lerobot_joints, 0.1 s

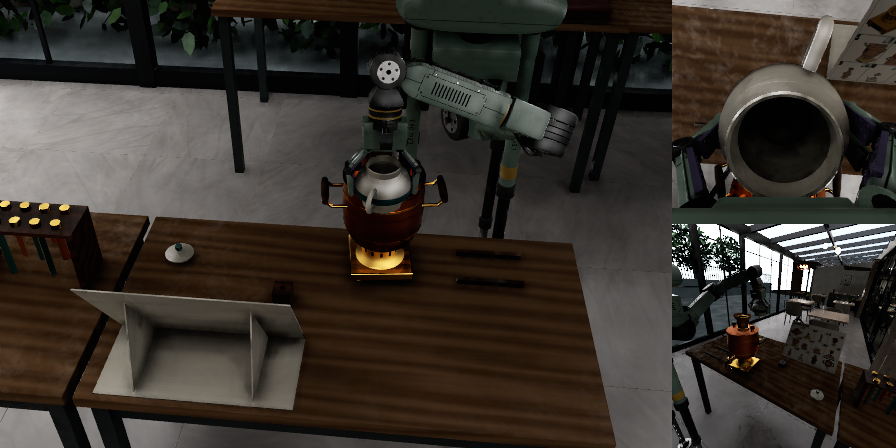R joints -29 113 60 103 -105 -111 95, 641 -192 359, 26 2 -96, 8 -100 0, 111. Torso joints 616. Base. Camera 1811 -156 1243, -76 -9 -64, -11 99 0
{"j1.pos": -28.7, "j2.pos": 112.7, "j3.pos": 60.2, "j4.pos": 103.2, "j5.pos": -104.6, "j6.pos": -110.6, "j7.pos": 94.5, "grip.pos": 93, "t1.pos": 616.3, "forward.pos": 0.0, "left.pos": 0.0, "turn_left.pos": 0.0}

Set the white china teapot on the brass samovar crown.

{"j1.pos": -28.9, "j2.pos": 114.1, "j3.pos": 54.3, "j4.pos": 101.4, "j5.pos": -108.1, "j6.pos": -113.5, "j7.pos": 105.0, "grip.pos": 84, "t1.pos": 617.2, "forward.pos": 0.0, "left.pos": -0.2, "turn_left.pos": 0.0}
